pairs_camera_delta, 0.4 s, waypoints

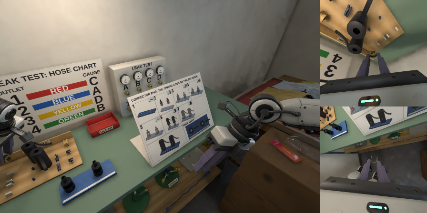R 134 198 482, -44 75 49, 86 19 47, 24. L -573 181 545, -50 67 54, -5 60 -79, 28. Base. Camera 553, 0 -83 -56

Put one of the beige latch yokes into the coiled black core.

R: position x=+0 y=+0 z=+0 grip=-6 | L: position x=+105 y=-42 z=-90 rotation rx=+11.5 ry=-6.7 rz=-12.0 grip=-6 | base forward=+0 left=+0 turn_left=+0.0
